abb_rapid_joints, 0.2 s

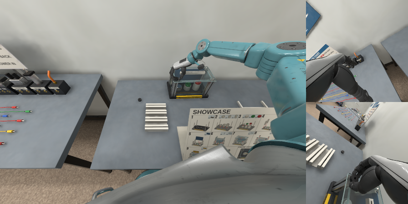R joints 95 54 -106 66 126 -49 -55, 576 -353 963, -1 -1 -100, 62 78 -1, 20, tips 15 30 124, 24 65 125, 6 65 125. L joints 67 70 -18 118 77 -105 34, 423 378 1213, 0 0 -100, -100 0 0, 96, tips 15 12 123, 21 -106 124, 4 -106 125. Torso joints 341. Base. Head -20 52. Camera 127 -25 1390, 58 -21 -79, -34 -94 0
T_ROB_R: MoveAbsJ [95.0,54.0,-106.2,66.4,126.4,-49.3,-54.7], vmax, fine, tool0;
T_ROB_R: g_MoveTo 20.5;
T_ROB_R: Set_thumb [14.8,29.8,124.1];
T_ROB_R: Set_index [24.0,65.2,125.5];
T_ROB_R: Set_middle [6.3,65.3,125.2];
T_ROB_L: MoveAbsJ [67.1,70.0,-18.2,118.3,77.3,-104.9,34.1], vmax, fine, tool0;
T_ROB_L: g_MoveTo 96.0;
T_ROB_L: Set_thumb [15.2,12.0,123.1];
T_ROB_L: Set_index [21.2,-105.7,124.2];
T_ROB_L: Set_middle [4.1,-106.2,125.3];
Set_torso [341.5];
Set_base [0.0,0.0,0.0];
Set_head [-19.9,51.9];

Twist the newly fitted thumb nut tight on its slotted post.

T_ROB_R: MoveAbsJ [103.1,57.4,-117.7,78.9,113.9,-34.8,-25.1], vmax, fine, tool0;
T_ROB_R: g_MoveTo 5.4;
T_ROB_R: Set_thumb [16.8,44.8,120.1];
T_ROB_R: Set_index [23.1,57.0,123.4];
T_ROB_R: Set_middle [6.3,56.3,122.2];
Set_base [0.0,-0.1,0.0];
